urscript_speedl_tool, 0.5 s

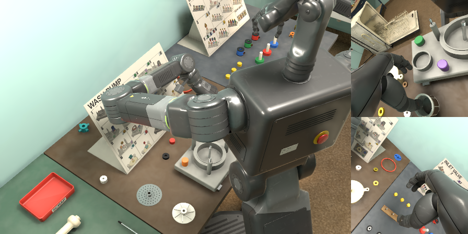R 347 787 1191, 0 100 -1, -90 0 44, 62, tips 15 8 124, 24 85 125, 6 85 125, -9 40 66, -21 39 59. L 124 1010 989, 0 100 -1, -96 0 28, 69, tips 15 -5 124, 24 -89 126, 6 -89 126, -10 -40 66, -22 -39 60. Base. Camera 1927, 0 72 69, 100 -1 0

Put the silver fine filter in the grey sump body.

speedl(in_tool([0.001, 0.000, 0.000, 0.00, 0.00, 0.00]), a=5) # right
rq_move(90) # right
set_thumb([0.000, 0.000, 0.000]) # right
set_index([0.000, 0.000, 0.000]) # right
set_middle([0.000, 0.000, 0.000]) # right
set_ring([0.000, 0.000, 0.000]) # right
set_little([0.000, 0.000, 0.000]) # right
speedl(in_tool([-0.028, 0.067, 0.035, 0.01, -0.02, -0.09]), a=5) # left
rq_move(71) # left
set_thumb([0.000, 0.000, 0.000]) # left
set_index([0.000, 0.000, 0.000]) # left
set_middle([0.000, 0.000, 0.000]) # left
set_ring([0.000, 0.000, 0.000]) # left
set_little([0.000, 0.000, 0.000]) # left
set_base([0.000, 0.000, 0.000])
